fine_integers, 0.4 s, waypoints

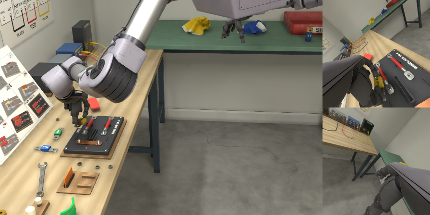R 407 -474 166, 0 0 -100, 100 0 0, 96, tips 15 -12 123, 26 105 124, 5 106 125, -16 106 122, -40 102 103. L 348 393 67, 0 -1 -100, -67 74 -1, 13, tips 15 -27 109, 22 -63 110, 5 -45 62, -12 -43 56, -28 -40 51. Base. Camera -733 901 704, 69 -56 -46, -64 -77 -3
40723,-47427,16585,-22210,-22216,28,9600,1502,-1206,12306,2592,10543,12444,500,10633,12532,-1610,10619,12174,-3972,10202,10318,34825,39283,6673,-11275,29294,-107,1267,1508,-2658,10855,2234,-6327,11013,500,-4522,6238,-1176,-4267,5563,-2778,-4031,5100,0,0,0

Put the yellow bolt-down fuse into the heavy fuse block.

40767,-47441,16615,-22215,-22211,-1,9600,1499,-1201,12307,2592,10539,12445,500,10631,12533,-1610,10615,12175,-3972,10200,10320,34887,39286,6692,-11268,29289,-82,0,1596,-3193,10674,2241,-5825,10775,500,-4525,6229,-1161,-4230,5596,-2759,-4042,5102,3708,-3100,1737
